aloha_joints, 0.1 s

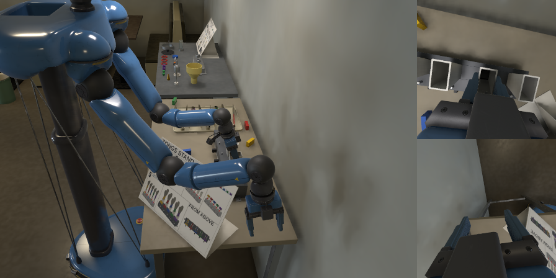R joints 33 43 79 0 -109 57, 591 -550 256, 18 -12 -98, -98 -1 -18, 79. L joints -31 29 81 -10 -92 29, 600 -55 143, 34 -1 -94, -1 -100 0, 35. Torso joints 717. Base. Camera 328 -1095 992, 11 81 -58, 99 -11 4
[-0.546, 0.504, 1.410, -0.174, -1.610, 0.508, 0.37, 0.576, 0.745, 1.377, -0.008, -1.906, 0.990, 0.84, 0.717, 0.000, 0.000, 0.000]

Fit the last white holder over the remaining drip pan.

[-0.545, 0.506, 1.402, -0.169, -1.611, 0.508, 0.80, 0.576, 0.745, 1.376, -0.008, -1.906, 0.990, 0.84, 0.717, 0.000, 0.000, 0.000]
